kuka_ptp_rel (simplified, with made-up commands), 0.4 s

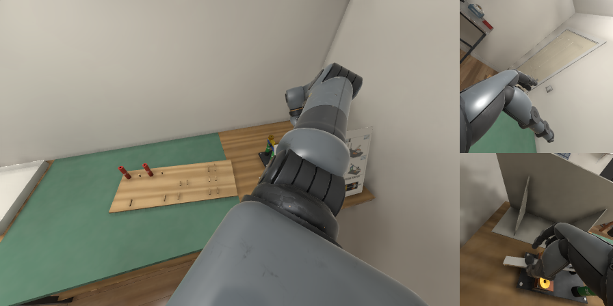R joints 12 103 -83 46 -45 88 -9, 102 -749 949, -18 -21 -96, -61 79 -5, 22, tips 16 20 124, 26 73 125, 6 44 75, -13 40 67. L joints -44 79 67 137 -122 34 -41, 486 277 1347, 75 -67 -2, -66 -74 11, 96, tips 17 13 122, 29 -106 123, 6 -107 125, -18 -107 121. Torso joints 725. Base. Head -57 48. Camera 94 -67 1478, 37 -56 -74, -83 -55 0

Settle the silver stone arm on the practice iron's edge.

R: PTP_REL {A1 -0.16, A2 -1.23, A3 -0.07, A4 -0.93, A5 0.05, A6 -0.38, A7 0.01}
R: GRIP(22.8)
L: PTP_REL {A1 0.07, A2 0.10, A3 -0.01, A4 0.01, A5 -0.07, A6 0.09, A7 0.12}
